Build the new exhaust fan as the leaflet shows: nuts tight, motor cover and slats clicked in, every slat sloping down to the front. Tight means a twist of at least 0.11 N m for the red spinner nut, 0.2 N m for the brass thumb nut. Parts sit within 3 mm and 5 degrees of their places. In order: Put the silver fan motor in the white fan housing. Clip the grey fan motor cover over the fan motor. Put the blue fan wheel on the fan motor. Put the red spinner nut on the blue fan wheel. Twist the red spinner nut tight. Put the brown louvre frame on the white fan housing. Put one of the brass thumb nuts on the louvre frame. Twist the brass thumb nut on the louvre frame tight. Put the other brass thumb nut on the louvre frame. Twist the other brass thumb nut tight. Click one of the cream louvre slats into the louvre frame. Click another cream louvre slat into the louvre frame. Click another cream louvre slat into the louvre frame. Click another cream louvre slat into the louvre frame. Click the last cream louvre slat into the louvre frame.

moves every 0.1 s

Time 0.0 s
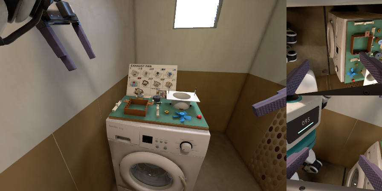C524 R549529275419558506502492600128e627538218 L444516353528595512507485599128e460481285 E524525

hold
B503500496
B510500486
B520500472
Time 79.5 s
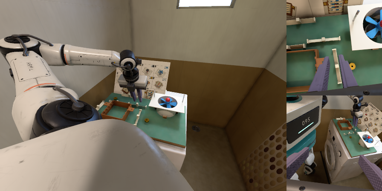C535 R569525233441558556564492576128e593534140 L488598373511595529597497475024e412523331 E563536

L454501486498504503500e472486462
L462510489498503503500
L471520492
L483527495499501502500
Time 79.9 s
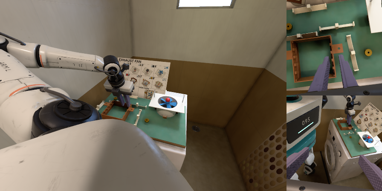C535 R569525233441558556564492576128e593534140 L473604369509596527596499472024e403518317 E563536

L493528498
L498522500
L499512500
L499504500
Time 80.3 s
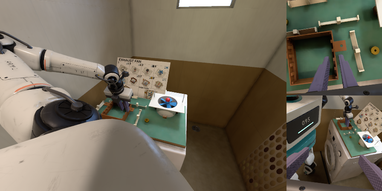C535 R569525233441558556564492576128e593534140 L472612368508596526596500471024e404518319 E563536

L500501500
hold
hold
L500504500
L500509500
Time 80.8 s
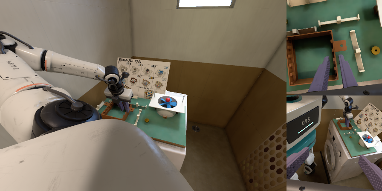C535 R569525233441558556564492576128e593534140 L472614368508596527596500471024e405518320 E563536

L500519500
L500526500e504509510
L500522499
L500512500
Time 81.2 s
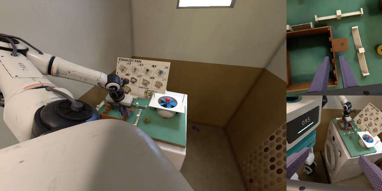C535 R569525233441558556564492576128e593534140 L472622368508596526596500471024e406521323 E563536

L500505500
hold
hold
L500500500500500500476
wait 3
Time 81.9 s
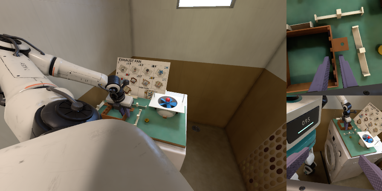C535 R569525233441558556564492576128e593534140 L472623368508596527596500471024e407521324 E563536

hold
hold
hold
hold
L500498500
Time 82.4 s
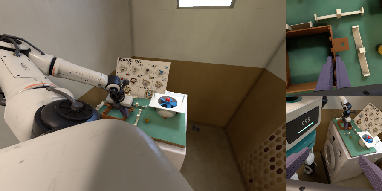C535 R569525233441558556564492576128e593534140 L472623368508596527596500471008e407521324 E563536

L500495500
L500487500
L500478500
L503470501
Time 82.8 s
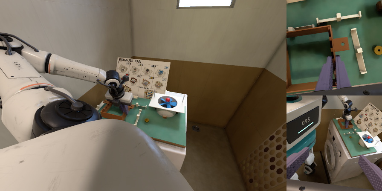C535 R569525233441558556564492576128e593534140 L472616368508596526596500471008e406519321 E563536

L508466501
L517464502
L526464503e507508513
L534464504
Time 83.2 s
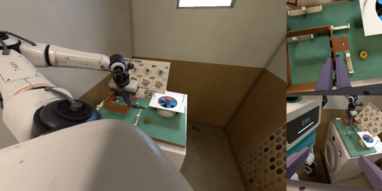C535 R569525233441558556564492576128e593534140 L480600369508596526596500471008e406519323 E563536

L540464505
L543465505
L544467505
L544473505
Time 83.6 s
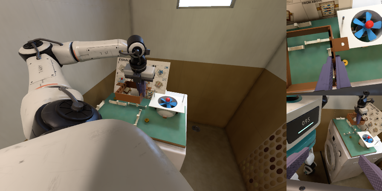C535 R569525233441558556564492576128e593534140 L499585371508596526596500471008e418527337 E563536

L543481505
L543490505
L544496505
L544499505e552527518
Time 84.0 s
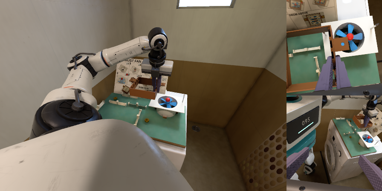C535 R569525233441558556564492576128e593534140 L518581374508596526596500471008e440542351 E563536

L544499505
L544499505
L544502504e544505505
L542507504e536498502
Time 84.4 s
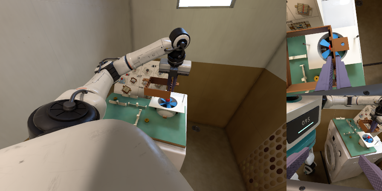C535 R569525233441558556564492576128e593534140 L537582376507596526596500471008e462548355 E563536

L539511504e531500500
L531520504e523504499
L523527503
L514528502500500499500
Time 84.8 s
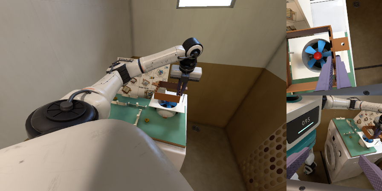C535 R569525233441558556564492576128e593534140 L550591377508596526596500471008e473550355 E563536

L507524501
L502516500
L500508499
hold
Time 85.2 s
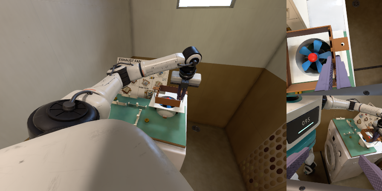C535 R569525233441558556564492576128e593534140 L551597377508596526596500471008e473552354 E563536

L500500500
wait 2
L500501500
L499503500501500501500
L499504500
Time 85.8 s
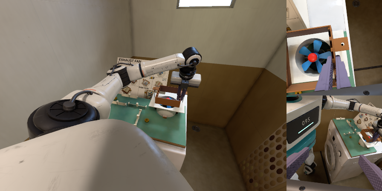C535 R569525233441558556564492576128e593534140 L551598377508596526596500471008e473552354 E563536

L500504500501500501500
L500505500500500501500
L500505500
L500506500
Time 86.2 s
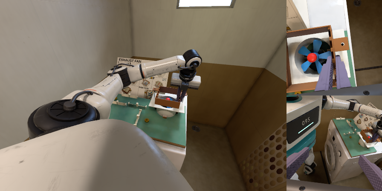C535 R569525233441558556564492576128e593534140 L551600377507596527596501471008e473553354 E563536

L500508500
L499509500
L499508500
L500506500
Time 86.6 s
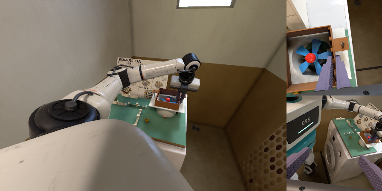C535 R569525233441558556564492576128e593534140 L550604377507596527596501471008e472554354 E563536

L500504500
L500502500
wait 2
L500502500500500500516
hold
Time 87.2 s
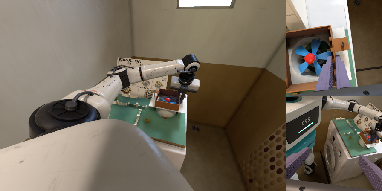C535 R569525233441558556564492576128e593534140 L551604377507596527596501471008e472554354 E563536

hold
hold
hold
hold
L500496500
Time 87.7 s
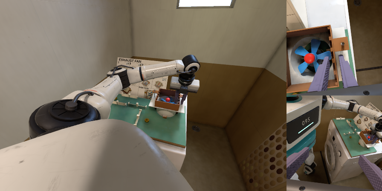C535 R569525233441558556564492576128e593534140 L551605377507596527596501471024e472554354 E563536

L499491500500500500515
L499482500500499500500
L498474499500497499500
L493475497499491495500
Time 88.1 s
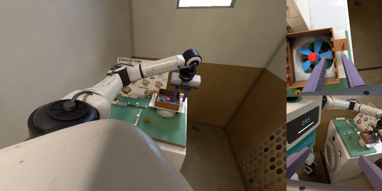C535 R569525233441558556564492576128e593534140 L550598377507596527596500473039e473552354 E563536

L485482496498483491500
L476490493497474488500
L471495491495467486500
L468498490494464485500
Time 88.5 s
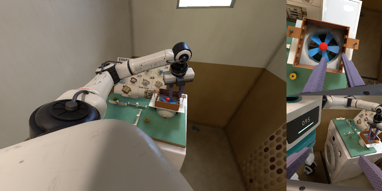C535 R569525233441558556564492576128e593534140 L541592374514595527598483510039e460550355 E563536

L466498490493462485500
L465498489492461487500
L464499489491461490500
L464501489489460493500
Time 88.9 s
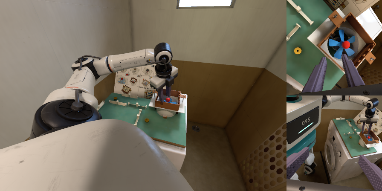C535 R569525233441558556564492576128e593534140 L526592370517595527571469563039e440543351 E563536

L463505488486460495500
L463515487484461499500
L465526487483463503500
L471535488485469505500
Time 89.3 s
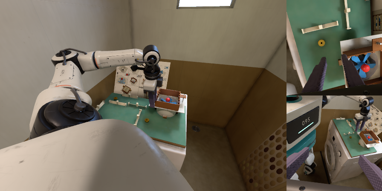C535 R569525233441558556564492576128e593534140 L510598364508599512522486597039e430536347 E563536

L478540491488477506500
L487539495492487505500
L494534498496494502500
L498523499
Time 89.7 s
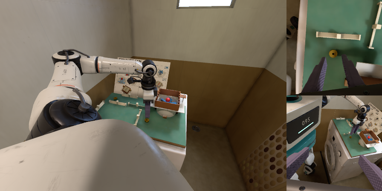C535 R569525233441558556564492576128e593534140 L503614361500600500499500600039e430536347 E563536

L499511500500500500500
L500504500
hold
hold
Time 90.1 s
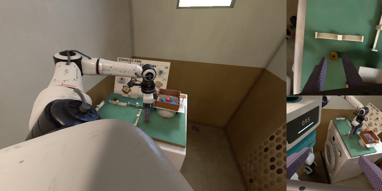C535 R569525233441558556564492576128e593534140 L503617361500600500499500600039e431537347 E563536

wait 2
L500503499
L500509499
L500518499
L500523499
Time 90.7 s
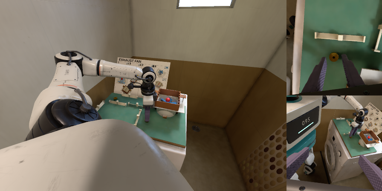C535 R569525233441558556564492576128e593534140 L503621361500600500499500600039e431537347 E563536

L500519499
L500512500
L499505500500499500500
hold
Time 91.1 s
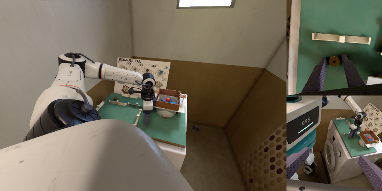C535 R569525233441558556564492576128e593534140 L503627361500600500498500600039e432539348 E563536

L500500500
L500500500500500500461
hold
hold
hold
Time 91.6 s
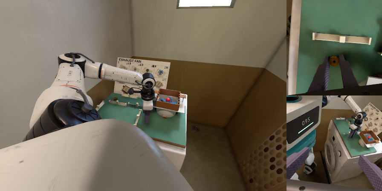C535 R569525233441558556564492576128e593534140 L503627360500600500498500600025e432539348 E563536

hold
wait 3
L500496500
L500491500
L501479501
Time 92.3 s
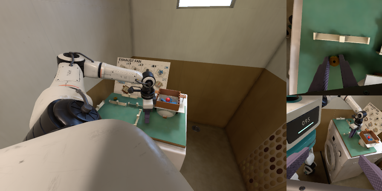C535 R569525233441558556564492576128e593534140 L503625360500600500498500600024e432538347 E563536

L501468502501498499500
L502459504503491498500
L503455508505482497500
L505456512507472495500
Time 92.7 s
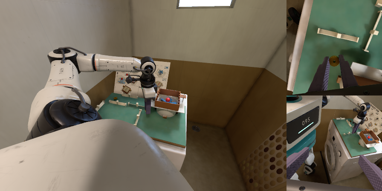C535 R569525233441558556564492576128e593534140 L504606363503600506479494598024e429534346 E563536

L506460516509464492500
L507470519508460490500e494499497
L507481520507458488500
L508491519504457488500
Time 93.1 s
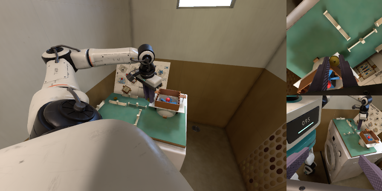C535 R569525233441558556564492576128e593534140 L507595371510597522426493566024e426533344 E563536

L507496518501458488500
L507498517498458488500
L506498516497458489500
L506497516496458489500
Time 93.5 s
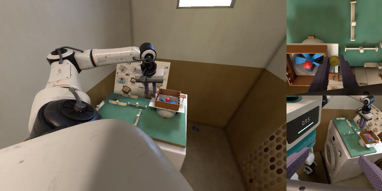C535 R569525233441558556564492576128e593534140 L510594379511596525401509509024e429534345 E563536

L506497516495458489500
L506498516495458489500
L505498516496458489500
L506497516495459489500
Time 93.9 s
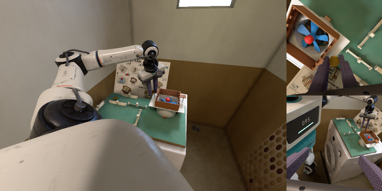C535 R569525233441558556564492576128e593534140 L512593386511596525418523448024e433538348 E563536

L506497516494459490500
L505498515491458492500
L505498514489457494500
L505498513488457497500e531514510
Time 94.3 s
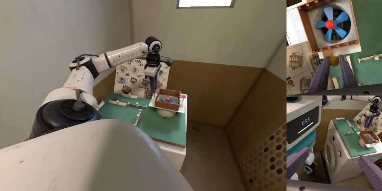C535 R569525233441558556564492576128e593534140 L515592392508598517469519407024e441543351 E563536

L505498512487459499500
L504498511488463501500
L503499509490469502500
L502499505494480502500
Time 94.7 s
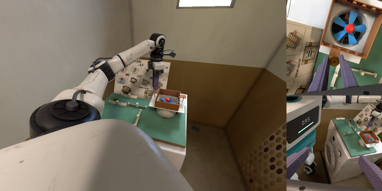C535 R569525233441558556564492576128e593534140 L516591396502600502519501402024e455548354 E563536

L501500502497489502500
L500501501
L500503501500499500500
hold
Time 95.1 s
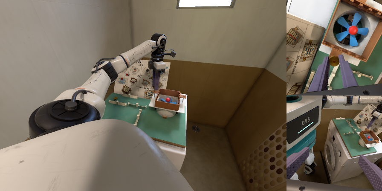C535 R569525233441558556564492576128e593534140 L516592397500600500526500403024e459548355 E563536

L500501500
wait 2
L500501500
L500502500
L500502500
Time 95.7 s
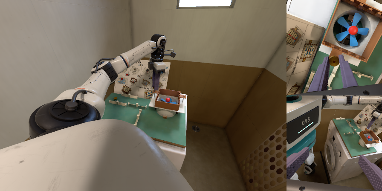C535 R569525233441558556564492576128e593534140 L516593397500600500525500403024e458548355 E563536

L500502500
L500504499
L500505499
L499507500
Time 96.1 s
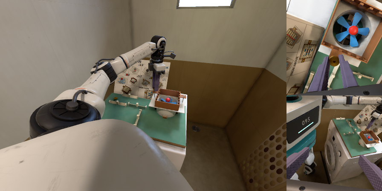C535 R569525233441558556564492576128e593534140 L516594397500600501525500403024e458549355 E563536

L500508500
L500507500
L500504500
hold
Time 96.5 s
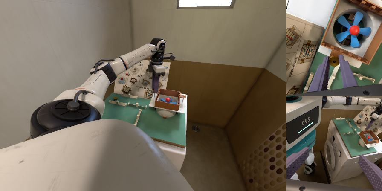C535 R569525233441558556564492576128e593534140 L516597397501600501525500403024e457549355 E563536

hold
hold
L500502500500524500500
L500502500500549500500
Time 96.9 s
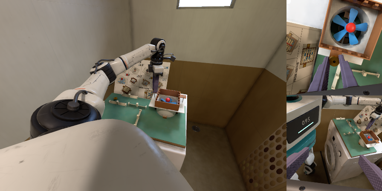C535 R569525233441558556564492576128e593534140 L516597397501600500501500400024e457549355 E563536

L500502500500558501500
L500502500500559501500
L500502500500559500500
L500502500500559500500
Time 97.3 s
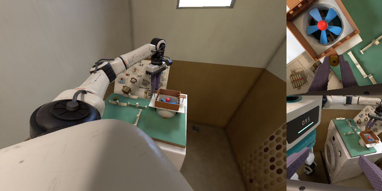C535 R569525233441558556564492576128e593534140 L516597397500600500424500435024e457549355 E563536

L500502500500559500500
L500502500500559500500
L500502500500560500500
L500502500500560500500
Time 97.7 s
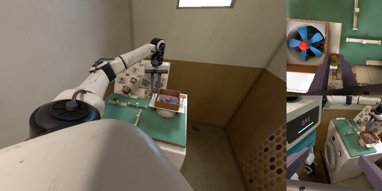C535 R569525233441558556564492576128e593534140 L516597397500600500402500518024e457548355 E563536

L500502500500559500500
L500502500500559500500
L500502500500559500500
L500502500500559500500
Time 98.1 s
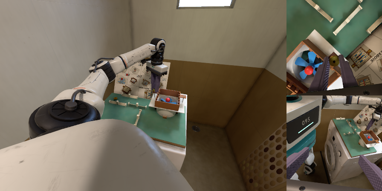C535 R569525233441558556564492576128e593534140 L516597397500600500450500587024e456548355 E563536

L501502500500559500500
L501502500500559500500
L501502500500560500500
L501502500500560500500
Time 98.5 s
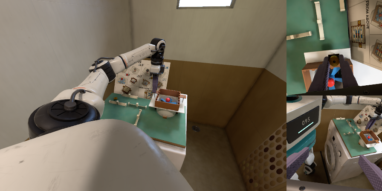C535 R569525233441558556564492576128e593534140 L516597397500600500536500593024e456547355 E563536

L501502500500559500500
L501503500500559500500
L501503500500559500500
L501503500500559500500
